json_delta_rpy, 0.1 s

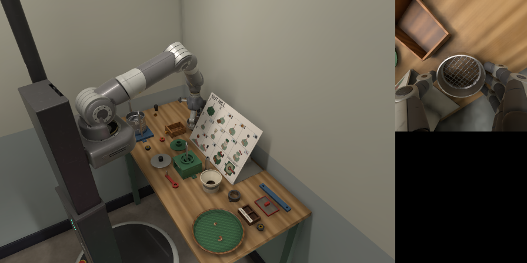R 684 178 839, 0 0 -100, 82 57 0, 107, tips 0 -66 176, 30 59 178, 0 64 178, -30 59 178. Camera -253 -948 1863, 52 61 -60, 76 -65 -1

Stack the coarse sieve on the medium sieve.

{"arm": {"grip": 0.72, "thumb": {"thumb_x": 0.0, "thumb_y": 4.2, "thumb_z": 0.1}, "index": {"index_x": 0.0, "index_y": 1.9, "index_z": 0.0}, "middle": {"middle_x": 0.0, "middle_y": -3.5, "middle_z": -0.1}, "ring": {"ring_x": 0.0, "ring_y": 1.9, "ring_z": 0.0}}}
